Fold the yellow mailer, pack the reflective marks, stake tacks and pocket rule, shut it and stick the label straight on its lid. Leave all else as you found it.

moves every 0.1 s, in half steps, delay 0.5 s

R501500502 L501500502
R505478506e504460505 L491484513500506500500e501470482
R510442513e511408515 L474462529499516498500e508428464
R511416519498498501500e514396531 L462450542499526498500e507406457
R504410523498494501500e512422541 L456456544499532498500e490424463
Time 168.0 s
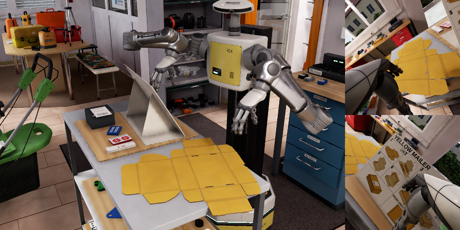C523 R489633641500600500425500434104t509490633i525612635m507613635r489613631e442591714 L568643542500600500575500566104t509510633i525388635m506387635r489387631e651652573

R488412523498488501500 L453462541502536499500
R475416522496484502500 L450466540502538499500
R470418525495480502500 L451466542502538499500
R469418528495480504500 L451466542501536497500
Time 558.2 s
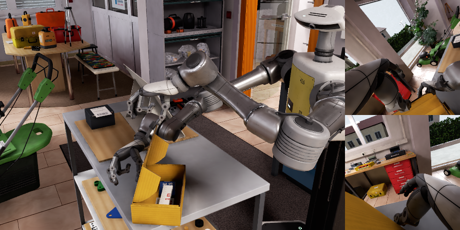C523 R458663484511564424401500486057t513515634i525588636m507588635r489543572e536634595 L479607485469595503594532491062t512487634i526409635m506408635r489457571e570593417

L473556504501500493500
Rt499492500 L464558503499500489500t501496500m500501500
Rt499493500 L469550503500500485500t501495500
R499502503500500500500t499494499 L477544504499500478500t501495500i500502500m500503500
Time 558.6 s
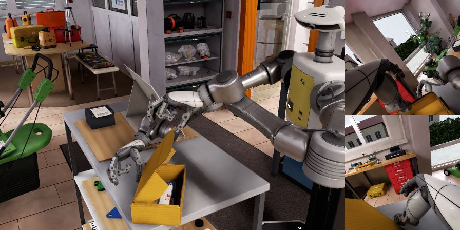C523 R458663484511564424401500486057t513515634i525588636m507588635r489543572e536634594 L493613483453588505587548491066t512491634i526409635m506408635r489457571e584599409

L486536504497498479500t501494500i500503500
L495530502497498484500t501494500i500504500m500504500e516482491
Rt499496500 L501524502499500487500t501494500i500504500m501504500
Rt500497500 L503520501499500489500t501494500i500504500m501505500
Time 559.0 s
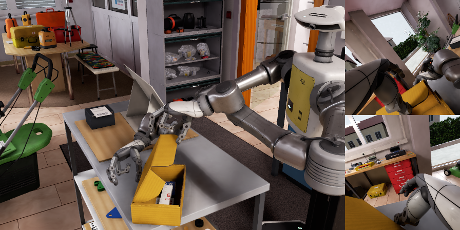C523 R457663484511564424401500486058t513514634i525588636m507588635r489543572e536634594 L491621484456590504589544490070t511495634i526409635m506408635r489457571e582604409

L503522501499500494500t501494500i500504500m500504500
Rt500498500 L501524502498500496500i500505500m500504500
L503528501500500500500t501495500m500504500
Rt500499500 L503528501502500504500i500499500m500499500
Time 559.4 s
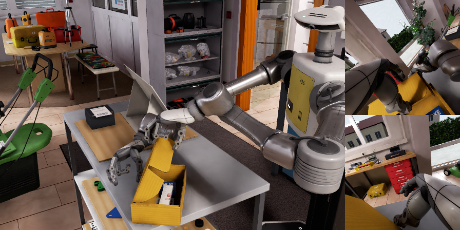C523 R458663484511564424401500486060t512512634i525588636m507588635r489543572e536634595 L489629484470595503595530490063t512491634i526412635m506412635r489457571e578603412

L501522502i500499500m500499500
L496514502t501494500
Rt500499500 Lt501494500
Lt501492500i499503500m500503500
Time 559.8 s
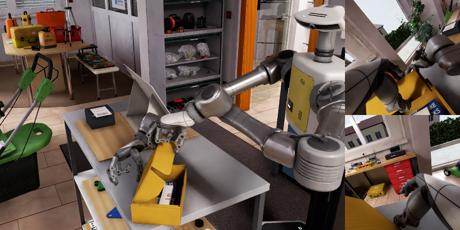C523 R458663484511564424401500486060t512512634i525588636m507588635r489543572e536634595 L491633483475597502596525490055t512488633i526417635m507416635r489457571e578602412

Rt500501500 Lt500492500r500500498
Lt500492500i500504500m500504500
R496506500 Lt500492500r500500498
Lt500492499r500500498
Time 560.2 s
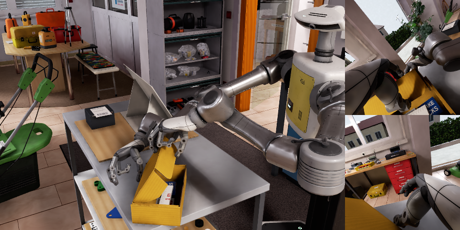C523 R458663484511564424401500485060t512512634i525588636m507588635r489543572e536634595 L492636483474596503596526490054t513487634i526416635m507416635r489457571e580604411

Rt500501500 Lt500492499
R496504502
hold
Lt500492499
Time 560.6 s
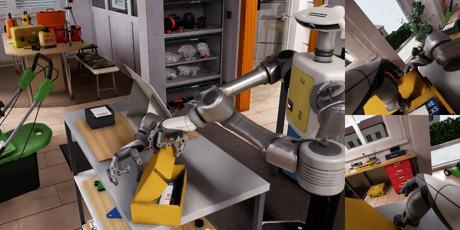C523 R458663484511564424401500485059t512512634i525588636m507588635r489543572e536634595 L492636483474596503596526490052t513485634i525417635m507417635r489457570e580604411

R499504503 L503516501499502503500t500492499
R503504503 L517532499500504509500t500492499
R505504502 L529546496501504517500t500492499
L530552497504502527500t500493500
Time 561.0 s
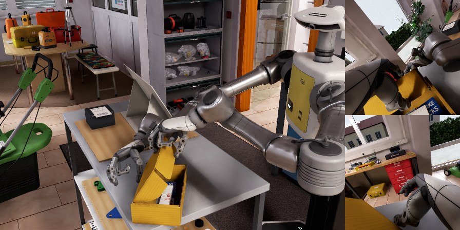C523 R458663484511564424401500486059t512513634i525588636m507588635r489543572e536634594 L492636483474596503596526490052t513485634i526417635m507417635r489457568e580605411

Rt499496500 L526554499505500531500t500493500
R499504498t499494500 L520554500504500533500t500493500
Rt499494500 L515552500503500531500t500492499
Rt499493500 L513550500504502529500t500492499m500499500e575564490
